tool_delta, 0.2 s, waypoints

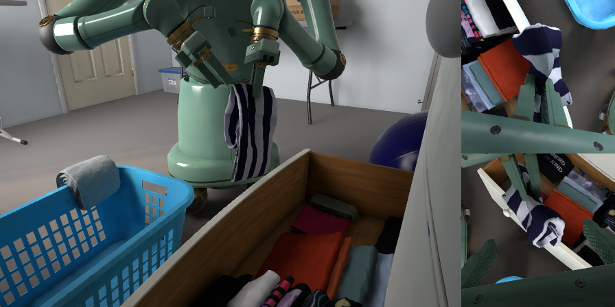R -26 135 776, 64 77 -1, 27 -24 -93, 110. L 59 168 794, -17 94 -28, -28 23 93, 10. Camera 741, 0 39 92, 100 1 0

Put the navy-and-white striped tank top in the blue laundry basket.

R501500538501500499500 L500500500500500500496
